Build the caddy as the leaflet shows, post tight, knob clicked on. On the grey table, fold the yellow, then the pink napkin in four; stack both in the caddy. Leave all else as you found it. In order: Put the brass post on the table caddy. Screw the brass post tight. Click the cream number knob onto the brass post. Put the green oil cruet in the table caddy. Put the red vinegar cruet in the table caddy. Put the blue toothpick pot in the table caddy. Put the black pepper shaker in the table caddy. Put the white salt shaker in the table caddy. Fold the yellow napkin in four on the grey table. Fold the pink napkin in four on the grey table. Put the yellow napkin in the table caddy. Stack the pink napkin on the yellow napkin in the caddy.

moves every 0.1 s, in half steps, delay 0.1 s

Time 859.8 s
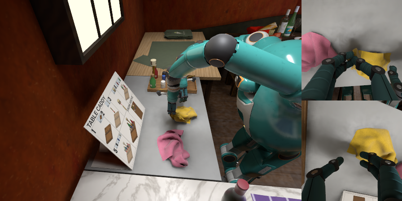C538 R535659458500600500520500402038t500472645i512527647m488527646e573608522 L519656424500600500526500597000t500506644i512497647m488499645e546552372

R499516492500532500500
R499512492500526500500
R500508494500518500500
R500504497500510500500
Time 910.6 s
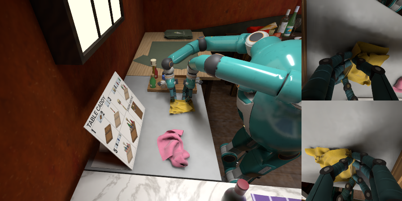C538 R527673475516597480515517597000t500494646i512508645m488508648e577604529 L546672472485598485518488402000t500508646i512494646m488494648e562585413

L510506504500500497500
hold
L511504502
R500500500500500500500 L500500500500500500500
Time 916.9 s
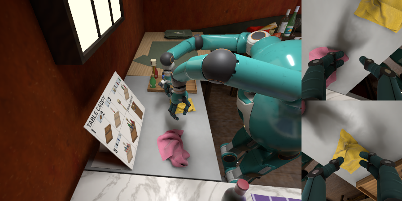C538 R524655459518598498436513576036t500473646i512526647m488526647e565596516 L528656416507600496588495548036t500527646i512474646m488474647e542558359

R499500465499464504500 L476500458500462503500
R500502466499462504500 L476502458500462503500
R500500466499462504500 L476502458500462503500
R500500466499464504500 L476500458500462503500
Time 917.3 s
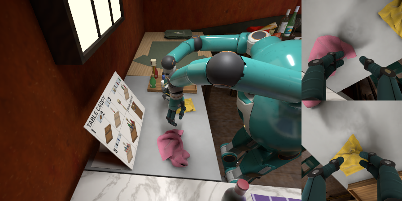C538 R524655451515599502417511555036t500473646i512526647m488526647e562596510 L523656406506600498570497571036t500527646i512474646m488474647e543557351

R502500464499462504500 L477500456500464503500
R500502463497462503500 L479500458500464503500e507490474
R499502465499464502500 L477500459499462502500e507490480
R500500466499464502500 L476500458499462502500e507492480
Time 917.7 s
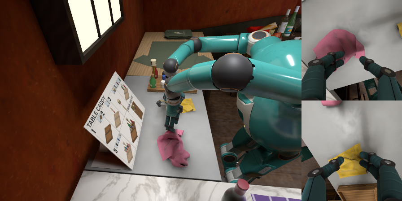C538 R524656444512599505405510530036t500473646i512526647m488526647e559596504 L518656397505600500548497588036t500527646i512474646m488474647e544555344

R499498467497462503500 L474500456500462503500
R500502466497462503500 L477502459499462502500
R499502465497462503500 L477502459497462503500
R499500465496462502500 L476500458497462503500
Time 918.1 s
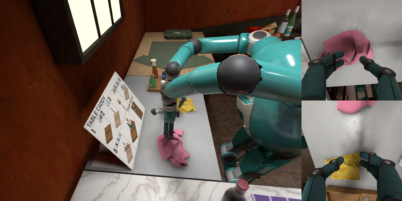C538 R524656436508599507400508502036t500473646i512526647m488526647e557596498 L513656388503600501521499598036t500527646i512474646m488474647e546554339

R500500466496462502500 L477500456499462502500
R499500467496464505500e493492478 L477500459499464502500e505508473
R500502466496464505500 L477502459497464503500e505512470
R500502466496462502500 L479502463497468503500
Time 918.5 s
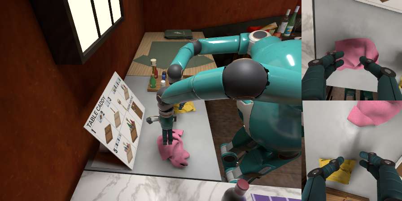C538 R524656429504600506404506473036t500473646i512526647m488526647e555595493 L508656379502600500493500600036t500527646i512474646m488474647e547554334

R500500466497462500500 L484500473499476502500
R498500466496464502500 L492500485500484500500
R499500465496464502500 L497500492
R500502466497462500500
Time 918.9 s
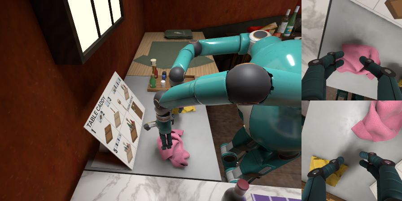C538 R523656420502600504417504445036t500473646i512526647m488526647e554595486 L505656374501600500476500597036t500527646i512474646m488474647e548555331

R500502466496462499500
R499500467494462500500
R499500467496462502500
R500500466496464502500
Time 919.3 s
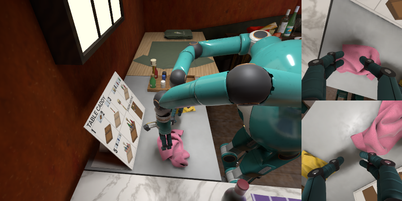C538 R523656414501600502434502425036t500473646i512526647m488526647e553595482 L505656373501600500477500597036t500527646i512474646m488474647e548555331

R499500467497464500500
R499500470497468500500
R498502477497476500500
R499502486497484500500
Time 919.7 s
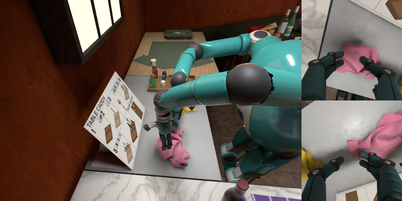C538 R523656407500600501454501411036t500473646i512526647m488526647e553595476 L505656373501600500477500597036t500527646i512474646m488474647e548555331

R500500494
hold
hold
R502500501499508502500 L498522499497498500500
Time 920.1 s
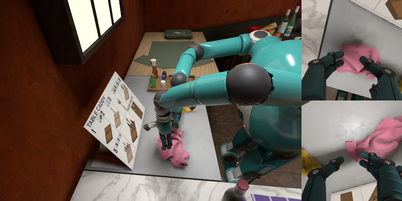C538 R523656406500600500459500409036t500473646i512526647m488526647e553596475 L505656374501600500477500597036t500527646i512474646m488474647e548555331

R503502500499514504500 L497546497
R503504500498522506500e499496510 L498556496496498499500
R504504498498530509500 L498550496496498499500e485540505
R507502498496534510500 L497530497497500500500e491530498
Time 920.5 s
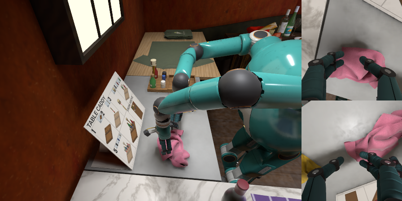C538 R523657406495600498445496417036t500473646i512526647m488526647e553595477 L504667373501600497475504597036t500527646i512474646m488474647e545562333

R508504497496536510500
R506502500496536510500
R506506500496536510500
R507506498496534510500
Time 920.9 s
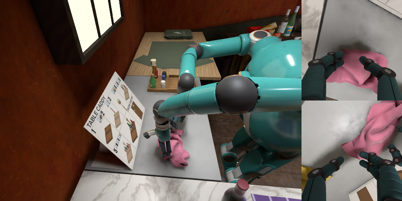C538 R525658405488599498427490432036t500473646i512526647m488526647e553596478 L504668372501600496475504597036t500527646i512474646m488474647e544563333

R508504497496534510500
R507504498496536510500
R507504498496536510500
R507506498496536510500
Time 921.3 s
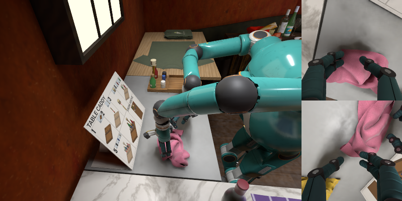C538 R526658405480598499413481454036t500473646i512526647m488526647e553598479 L504668372501600496475504597036t500527646i512474646m488474647e544563333

R505506497496536510500
R505504497496534510500
R505504497496534510500
R507504498496536510500
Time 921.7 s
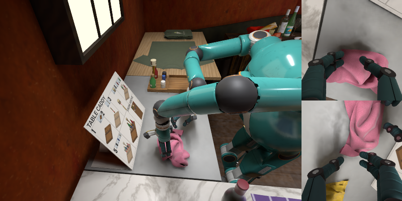C538 R527659404472596502406473478036t500473646i512526647m488526647e553600477 L504668372501600496475504597036t500527646i512474646m488474647e544563333

R507504498496536510500e502504486
R505504497496536510500
R507504495496534510500
R507508498498534509500
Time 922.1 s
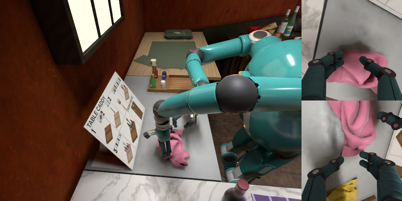C538 R528660404466594508406466505036t500473646i512526647m488526647e554601474 L504668373501600496475504597036t500527646i512474646m488474647e544563333

R505506497496536510500
R505506497496534510500
R504508498498530509500
R501522498498520506500
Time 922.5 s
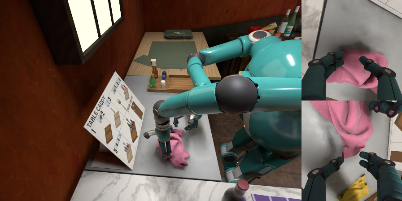C538 R529661403462592514413460529036t500473646i512526647m488526647e554605470 L504668373501600496475504597036t500527646i512474646m488474647e544563333

R496538502499510504500
R495546503500504500500e505518497
R496542502500502500500e504514498
R497526500
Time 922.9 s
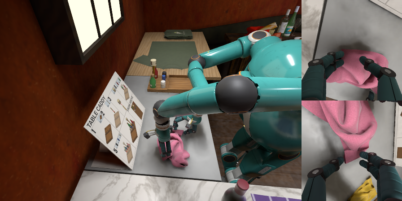C538 R529670404462591517417458536036t500473646i512526647m488526647e556609468 L504668373501600496475504597036t500527646i512474646m488474647e544563333

hold
hold
hold
R499502502t500505500i500496500m500495500
R495504503t500506500i500495500m500494500
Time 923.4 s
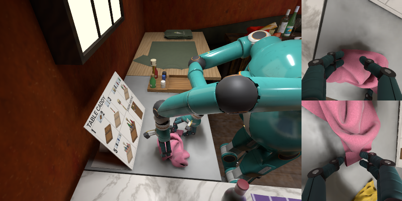C538 R528671404461591517417458536036t500473646i512526647m488526647e556610468 L504668372501600496475504597036t500527646i512474646m488474647e544563333

R495504503t500506500i500495500m500494500
R495504503t500506500i500495500m500494500
Rt500506500i500495500m500494500
R496502502t500506500i500495500m500494500
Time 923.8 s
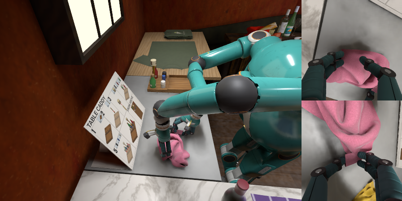C538 R527672404461591517417458536023t500480646i512521647m488519647e556610469 L504668372501600496475504597036t500527646i512474646m488474647e544563333

R495502503t500506500i500495500m500494500
R495504503t500506500i500495500m500494500
R496504502t500506500i500495500m500494500
R496502502t500506500i500495500m500494500
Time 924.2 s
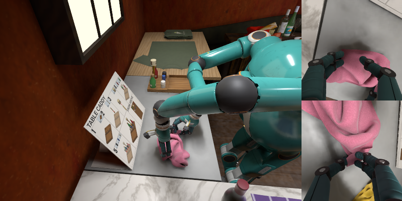C538 R526673405461591517417458536009t500487646i512515647m488512647e556610469 L504668372501600496475504597036t500527646i512474646m488474647e544563333

R496502502t500506500i500495500m500494500
R496502502t500506500i500495500m500494500
R497502500t500506500i500495500m500493499
Ri500494500
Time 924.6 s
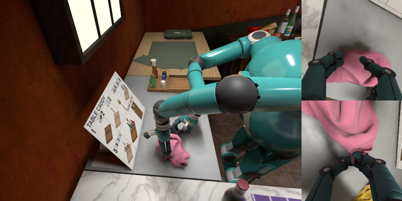C538 R525673405461591517417458536000t500494646i512509647m488507648e556611469 L504668373501600496475504597036t500527646i512474646m488474647e544563333

Rt500503499i500494500
Ri500493499m500496498
Rt500507497i500496498m500493497
Rt500513494i500492496m500489495
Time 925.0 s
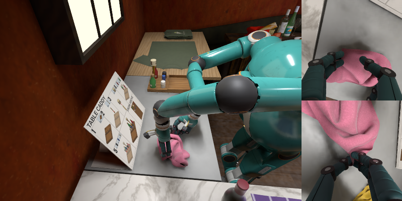C538 R525673405461591517417458536000t500494647i512505648m488506648e556611469 L504668373501600496475504597036t500527646i512474646m488474647e544563333

Rt500519491i500489494m500485493
Rt500519489i500487493m500484492
Rt500518490i500488494
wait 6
L497506500
L494512500500502500500
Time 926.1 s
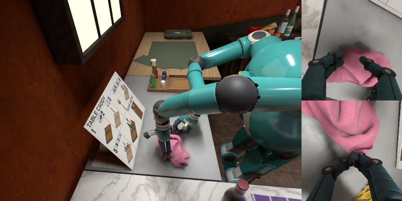C538 R525673405461591517417458536000t500496646i512504647m488505648e556611469 L504668372501600496475504597036t500527646i512474646m488474647e544563333

L494524500
L498532499
L500524500
hold
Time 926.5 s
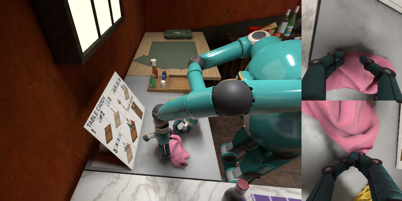C538 R525674405461591517417458536000t500496646i512504647m488505648e556611469 L503673372501600496476504597036t500527646i512474646m488474647e543567334

L500500500
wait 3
L500502500
L500504500
L500508500
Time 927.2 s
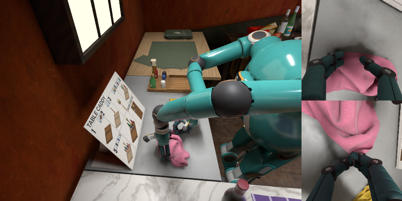C538 R525673405461591517417458536000t500496646i512504647m488505648e556611469 L503674372501600496476504597036t500527646i512474646m488474647e543568334

L500508500
L501510498
Lt500501500
Lt500496500i500505500m500505500
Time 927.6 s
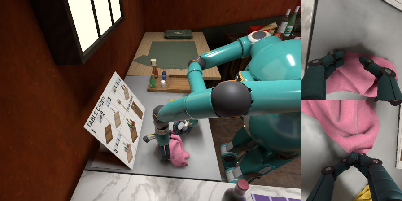C538 R525673405461591517417458536000t500496646i512504647m488505648e556611469 L503674373500600497476503597035t500526645i512474646m488474647e543568334

hold
Lm500505500
Lt500497501i500505500m500505500
Lt500497501i500505500m500505500
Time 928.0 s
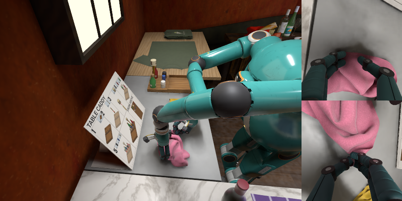C538 R525674405461591517417458536000t500496646i512504647m488505648e556611469 L503675373500600497476503597026t500522645i512479646m488479647e543568334

Lt500497501m500505500
L501510496t500496501i500505500m500505500
Lt500497501i500505500m500505500
L503508497t500497501i500505500m500505500
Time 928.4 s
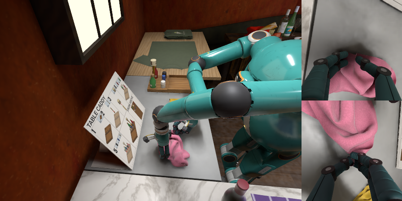C538 R525674405461591517417458536000t500496646i512504647m488505648e556611469 L503675373500600497476503597015t500516645i512484646m488485647e543568334

Lt500497501i500505500m500505500
Lt500496501i500505500m500505500
Lt500496501i500505500m500505500
Lt500501501i500506500m500506500
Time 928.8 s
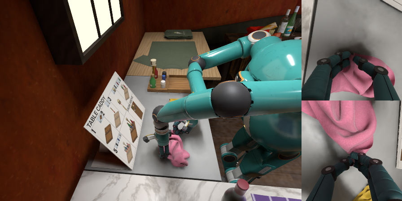C538 R525673405461591517417458536000t500496646i512504647m488505648e556611469 L503674373500600497476503597006t500512646i512489647m488489647e543568334

Lt500501500i500507499m500506499
Li500508499m500507499
Li500503499m500507499
Lm500507499
L503508500t500496499i500505498m500504498
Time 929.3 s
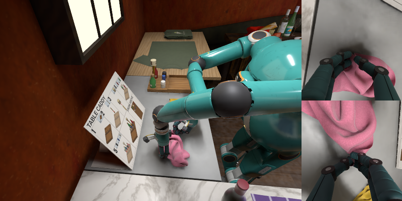C538 R525673405461591517417458536000t500496646i512504647m488505648e556611469 L503674372500600496476504597005t500514646i512492648m488493648e543568334

Lt500491496i500510496m500507496
Lt500487495i500513495m500509495
L501506498t500486494i500513494m500510495
Li500513494
L501508498
hold
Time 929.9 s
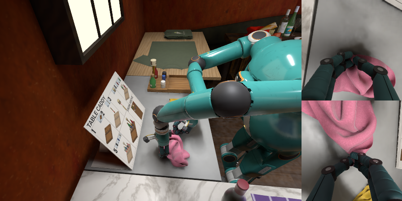C538 R525673405461591517417458536000t500496646i512504647m488505648e556611469 L503675373500600496476504597000t500510644i512494647m488498646e543568334

hold
R497488503497498495500 L498492499501502498500
R495470506493496486500 L497474497
R491448511489496480500 L496448499504504498500
R490434515485496474500 L496430499507506498500
